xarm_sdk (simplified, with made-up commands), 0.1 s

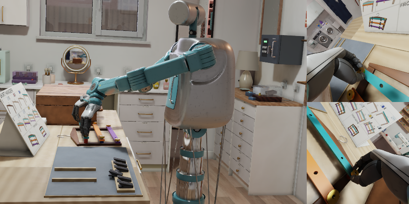R 564 -246 59, 0 0 -100, 94 35 0, 16, tips 15 32 124, 24 61 125, 6 63 125. L 538 71 61, 1 1 -100, -35 -94 -1, 15, tips 16 -33 123, 24 -64 124, 6 -63 124. Base. Camera 559 2048 530, -16 -97 -15, -99 16 5
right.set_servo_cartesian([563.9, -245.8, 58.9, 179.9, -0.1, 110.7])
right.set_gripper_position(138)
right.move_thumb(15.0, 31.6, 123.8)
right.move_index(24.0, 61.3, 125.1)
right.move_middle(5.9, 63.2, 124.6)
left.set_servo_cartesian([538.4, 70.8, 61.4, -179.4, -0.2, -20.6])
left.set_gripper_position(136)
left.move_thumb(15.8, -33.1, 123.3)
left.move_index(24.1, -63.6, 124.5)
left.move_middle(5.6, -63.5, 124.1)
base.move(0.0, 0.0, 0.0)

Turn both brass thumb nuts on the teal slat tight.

right.set_servo_cartesian([564.3, -246.4, 58.4, 180.0, 0.0, 110.7])
right.set_gripper_position(6)
right.move_thumb(19.0, 58.1, 113.8)
right.move_index(21.5, 48.3, 120.6)
right.move_middle(5.9, 49.7, 119.1)
left.set_servo_cartesian([538.4, 70.0, 60.6, -179.5, -0.2, -20.7])
left.set_gripper_position(4)
left.move_thumb(17.3, -57.1, 113.8)
left.move_index(21.6, -50.6, 120.5)
left.move_middle(5.6, -52.5, 120.1)
base.move(0.0, -0.1, 0.0)
